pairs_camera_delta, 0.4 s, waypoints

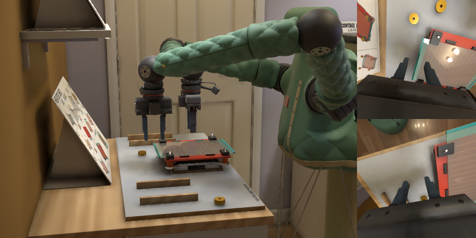R 46 29 1650, 2 97 23, 14 23 -96, 42. L -77 53 1483, 1 97 23, 99 -5 16, 41. Base. Camera 501, -1 -97 -23

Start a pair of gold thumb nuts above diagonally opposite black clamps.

R: position x=-44 y=+17 z=+50 rotation rx=+0.1 ry=-0.1 rz=+0.1 | L: position x=-43 y=+7 z=+89 rotation rx=+0.1 ry=+0.0 rz=+0.2 | base forward=+0 left=+0 turn_left=+0.0
